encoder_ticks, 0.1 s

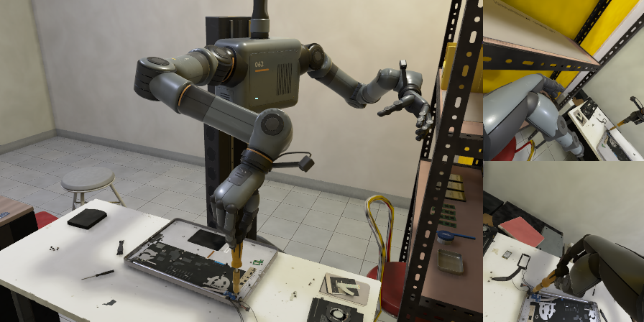R joints 59 81 -71 96 54 -91 114, 585 -504 175, -2 -7 -100, 14 -99 6, 6, tips 16 30 123, 25 61 126, 6 45 63, -14 43 56. L joints 14 55 -11 128 76 -47 71, 547 104 295, -5 -92 -38, -99 0 12, 96, tips 17 13 122, 29 -106 124, 6 -107 125, -18 -107 121. Torso joints 607. Camera 1070 -866 582, -73 57 -38, 61 79 1
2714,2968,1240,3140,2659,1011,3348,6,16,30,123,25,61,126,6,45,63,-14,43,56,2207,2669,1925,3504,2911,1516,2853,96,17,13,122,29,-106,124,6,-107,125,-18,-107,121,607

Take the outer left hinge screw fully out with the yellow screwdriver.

2762,2845,1247,2970,2739,836,3518,0,21,47,118,24,43,119,6,45,64,-14,43,56,2207,2669,1925,3504,2912,1516,2852,96,17,13,122,29,-106,124,6,-107,125,-18,-107,121,607
